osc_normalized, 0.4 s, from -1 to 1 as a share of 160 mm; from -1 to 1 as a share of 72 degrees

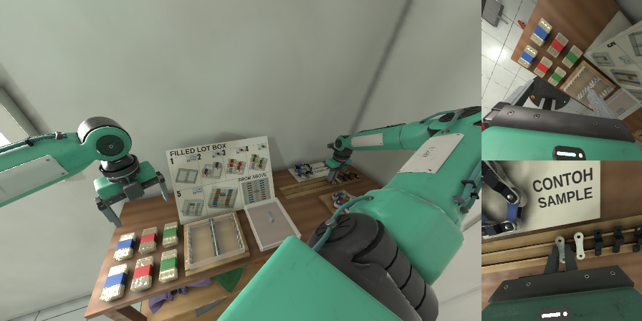R 250 -839 28, 0 0 -100, -45 -90 0, 12. L 497 -65 235, 0 0 -100, 0 -100 0, 110. Base. Camera 118 -64 588, 59 -56 -58, -69 -73 0

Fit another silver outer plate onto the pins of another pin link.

[-0.109, 0.195, 0.260, -0.003, -0.002, -0.098, 1.00, 0.000, 0.000, 0.000, 0.000, 0.000, 0.000, -1.00, 0.000, 0.000, 0.000]
